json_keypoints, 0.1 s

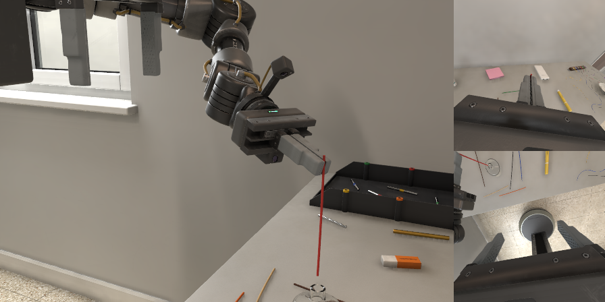R 457 13 345, 0 0 -100, 0 -100 0, 110. L 645 163 221, 82 -49 -28, -50 -87 5, 1. Camera 798 -394 388, -44 86 -26, 89 45 0
{"right": {"points": [456.9, 13.5, 465.1, 456.8, 78.3, 345.0, 457.0, -51.7, 345.1]}, "left": {"points": [545.7, 221.8, 254.9, 639.3, 153.7, 221.6, 650.0, 172.2, 220.6]}}

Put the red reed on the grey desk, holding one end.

{"left": {"points": [546.3, 221.7, 257.7, 640.2, 154.2, 224.2, 650.2, 171.5, 223.3]}}
